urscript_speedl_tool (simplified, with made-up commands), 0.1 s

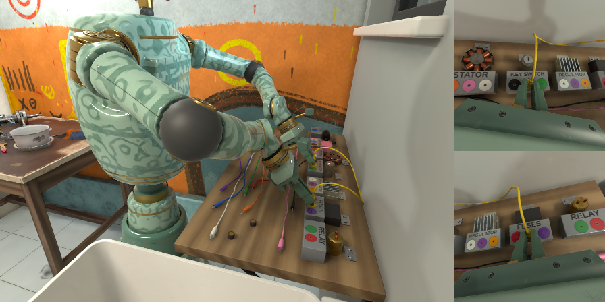R 211 382 573, 65 74 -17, -26 0 -97, 10. L 283 380 800, 58 74 -34, -51 1 -86, 10. Base. Camera 433, 0 40 92, 100 0 0

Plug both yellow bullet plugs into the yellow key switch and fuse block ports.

right: speedl(in_tool([0.037, -0.001, -0.043, -0.03, 0.19, -0.03]), a=5)
right: rq_move(255)
left: speedl(in_tool([0.032, -0.001, -0.035, -0.02, 0.11, -0.02]), a=5)
left: rq_move(255)
set_base([0.000, 0.000, 0.00])
